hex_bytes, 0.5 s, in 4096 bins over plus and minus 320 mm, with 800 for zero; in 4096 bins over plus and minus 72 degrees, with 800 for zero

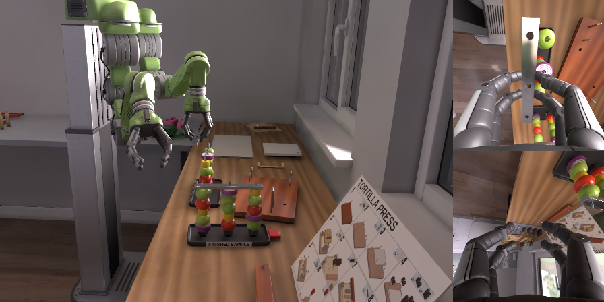R -194 338 996, 24 72 -65, 94 0 34, 44, tips 18 -30 147, 18 30 147, -18 30 146, -18 -30 147. L -98 361 1352, 0 100 0, 100 0 -3, 15, tips 19 15 145, 18 -16 145, -18 -16 145, -18 15 145. Base. Camera 585, 1 29 96, 100 -2 0

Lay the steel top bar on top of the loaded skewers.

8018017FE800800800A608008008008008008008008008008008008007FD898829800800800FF4800800800800800800800800800800800800800800800
